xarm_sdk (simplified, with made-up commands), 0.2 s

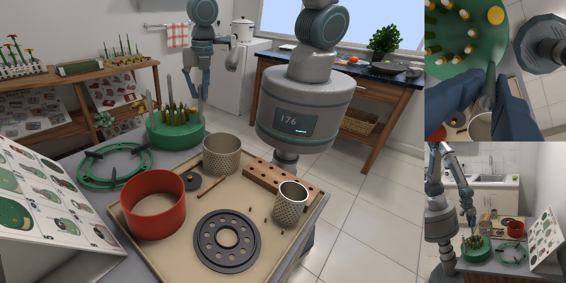R 311 -301 174, 0 0 -100, -58 82 0, 15. Base. Camera 917 19 454, -75 -35 -56, -43 90 2
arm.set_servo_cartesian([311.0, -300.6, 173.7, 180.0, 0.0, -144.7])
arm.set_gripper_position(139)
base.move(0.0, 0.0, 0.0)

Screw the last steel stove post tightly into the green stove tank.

arm.set_servo_cartesian([314.8, -300.1, 172.5, 180.0, 0.0, -173.5])
arm.set_gripper_position(82)
base.move(0.0, -0.1, 0.0)
